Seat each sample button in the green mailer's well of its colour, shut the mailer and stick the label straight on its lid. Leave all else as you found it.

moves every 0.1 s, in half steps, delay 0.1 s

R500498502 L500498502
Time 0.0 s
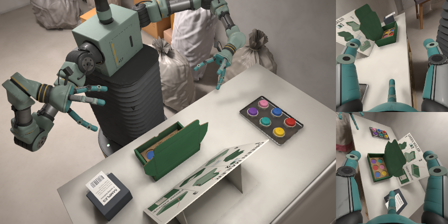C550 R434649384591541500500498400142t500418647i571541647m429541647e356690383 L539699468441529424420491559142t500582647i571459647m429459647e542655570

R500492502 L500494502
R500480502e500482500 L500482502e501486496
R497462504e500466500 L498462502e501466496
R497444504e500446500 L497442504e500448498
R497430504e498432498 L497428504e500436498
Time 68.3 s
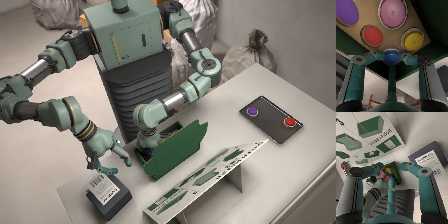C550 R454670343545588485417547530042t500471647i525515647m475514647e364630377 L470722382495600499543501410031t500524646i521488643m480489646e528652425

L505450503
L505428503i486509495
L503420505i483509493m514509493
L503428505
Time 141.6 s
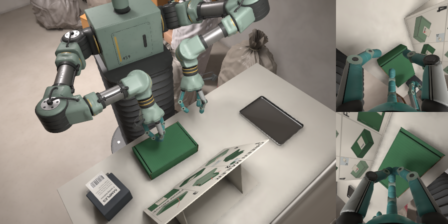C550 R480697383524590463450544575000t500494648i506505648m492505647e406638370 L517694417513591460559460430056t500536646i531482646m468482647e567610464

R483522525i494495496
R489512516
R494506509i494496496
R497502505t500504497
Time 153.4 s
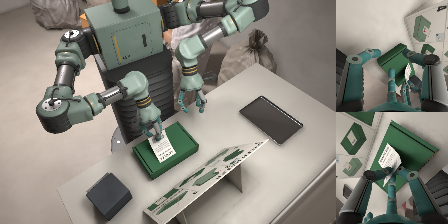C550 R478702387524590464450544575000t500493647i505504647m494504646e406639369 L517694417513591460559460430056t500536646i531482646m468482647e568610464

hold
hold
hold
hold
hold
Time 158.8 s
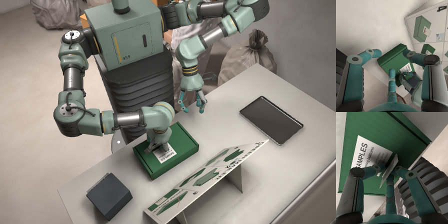C550 R478713388487597519446477581010t500474646i505498645m494498644e416646371 L517694417513591460559460430056t500536646i531482646m468482647e567610464

Rt500498502i504508501m494509502
Rt500496502i507509500m493510500
Rt500495502i510510502m488512504
Rt500494501i514509503m485510504
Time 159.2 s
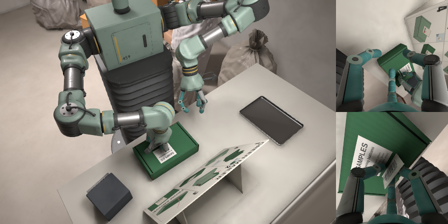C550 R478713388487597519446477581016t500474646i508504645m490505645e416646371 L517694417513591460559460430056t500536646i531482646m468482647e567610464

Rt500493501i516510504m483510504
Rt500493500i516510503m484509502
Ri516509502m484509501
Rt500494501i516509500m484509500
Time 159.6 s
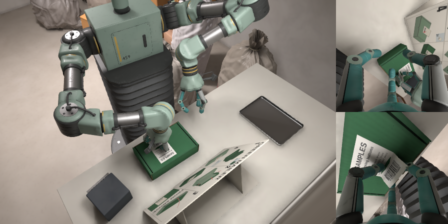C550 R477713389487597519446477581045t500472645i526515649m471517649e416646371 L517694417513591460559460430056t500536646i531482646m468482647e568610464

Rt500495503i516509500m484509499
Rt500496504i515509499m485509498
Rt500496504i515509497m487508497
Rt500496504i511506497
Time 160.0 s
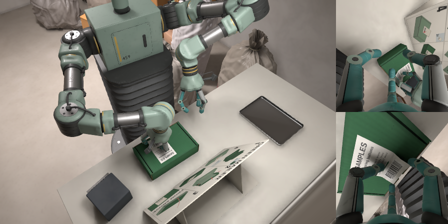C550 R477713389487597519446477581073t500473646i544526649m453527648e416646371 L517694417513591460559460430056t500536646i531482646m468482647e568610464

Rt500495503i507504498
Rt500494502m498501500
R495506503t500493500
R495504505t500492499
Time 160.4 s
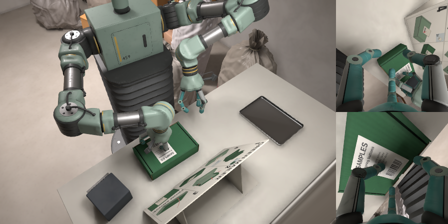C550 R478713389487597519446477581084t500473648i553531647m447531647e416646371 L517694417513591460559460430056t500536646i531482646m468482647e568610464

R492490509498500500500t500491498
R486478518495500497500
R472478535489500494500t500495500
R463490551486500491500t500503501
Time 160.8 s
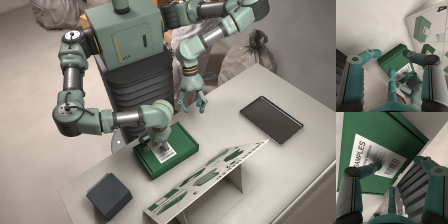C550 R477712390488598518446478581090t500465646i553531647m447531647e415645371 L517694416513591460559460430056t500536646i531482646m468482647e568610464

R466508548488500491500t500506501
R477522534t500506501
R489522516
R495516505
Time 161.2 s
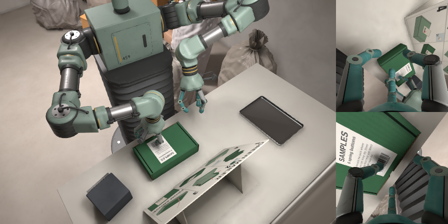C550 R472713396492599512445486582086t500471647i553531647m447531647e410646370 L517694417513591460559460430056t500536646i531482646m468482647e568610464

hold
R498500502500500500500
R501488496
R510474484
R530470455
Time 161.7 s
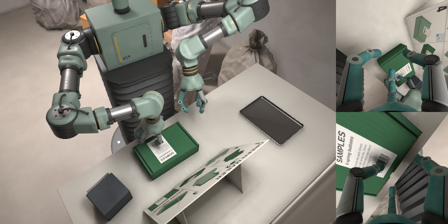C550 R472714396492599511445486582085t500472646i553531647m447531647e410647370 L517694417513591460559460430056t500536646i531482646m468482647e568610464

R547474430
R556492420
R550506425
R536522446
